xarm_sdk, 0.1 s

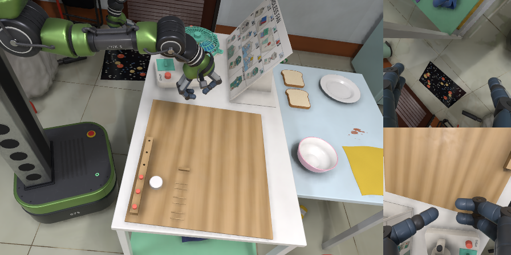R 540 -338 968, 13 -3 -99, -99 8 -14, 23, tips 0 -21 130, 12 19 131, -12 19 131. L 420 307 750, 37 11 -92, -89 -25 -39, 126, tips 0 75 145, 12 -74 147, -12 -74 147. Base. Camera 258 -885 1578, 28 55 -79, 94 -32 11
right.set_servo_cartesian([539.9, -338.4, 968.3, -172.2, -0.9, -94.6])
right.set_gripper_position(154)
right.move_thumb(0.0, -20.5, 129.7)
right.move_index(11.5, 19.4, 130.7)
right.move_middle(-11.5, 19.4, 130.7)
left.set_servo_cartesian([419.6, 307.1, 749.6, -157.3, 0.1, -74.4])
left.set_gripper_position(850)
left.move_thumb(0.0, 75.1, 145.5)
left.move_index(11.5, -74.0, 146.6)
left.move_middle(-11.5, -74.0, 146.6)
base.move(0.0, 0.0, 0.0)

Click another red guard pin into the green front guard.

right.set_servo_cartesian([492.0, -384.3, 945.1, -169.1, -1.4, -103.7])
right.set_gripper_position(153)
right.move_thumb(0.0, -20.7, 129.8)
right.move_index(11.5, 19.5, 131.0)
right.move_middle(-11.5, 19.5, 130.9)
left.set_servo_cartesian([419.8, 307.2, 749.4, -157.4, 0.2, -74.4])
left.move_index(11.5, -74.1, 146.5)
left.move_middle(-11.5, -74.1, 146.5)
base.move(0.0, -0.1, 0.0)
